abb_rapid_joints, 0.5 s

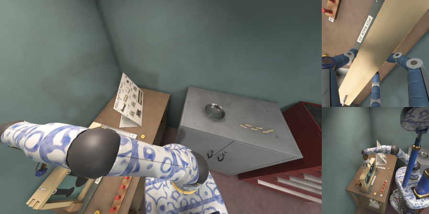R joints -82 42 -20 70 14 69 1, 254 535 282, 1 2 -100, 49 87 3, 58, tips 0 -48 146, 26 18 145, -28 17 146. Torso joints 576. Base. Camera 14 134 834, 61 -14 -78, -22 -97 0
MoveAbsJ [-81.5,41.6,-19.8,69.6,13.7,69.5,1.4], vmax, fine, tool0;
g_MoveTo 58.5;
Set_thumb [0.0,-47.8,146.4];
Set_index [25.6,17.7,145.2];
Set_middle [-28.0,17.1,145.6];
Set_torso [575.5];
Set_base [0.0,0.0,0.0];

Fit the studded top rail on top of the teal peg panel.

MoveAbsJ [-82.0,42.0,-19.6,69.5,13.6,69.2,2.0], vmax, fine, tool0;
g_MoveTo 43.2;
Set_thumb [0.0,-27.4,142.5];
Set_index [23.6,2.5,142.0];
Set_middle [-28.8,6.0,144.1];
Set_base [0.2,-0.1,0.0];
